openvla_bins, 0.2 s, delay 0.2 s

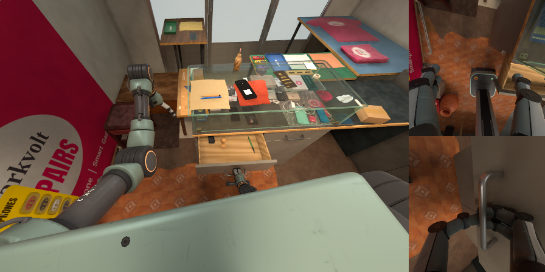R 194 243 857, -4 -13 99, -5 -99 -13, 0, tips 0 1 125, 12 8 128, -12 9 128. L -231 -102 696, 0 52 85, 98 -16 10, 126, tips 0 75 145, 12 -74 147, -12 -74 147. Base. Camera 877, 0 -52 -85

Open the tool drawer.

129 142 120 128 128 128 0 128 129 127 128 127 128 128 127 128 128 128 128 128 128 128 255 128 128 128 128 128 128 128 128 128 128 128 128
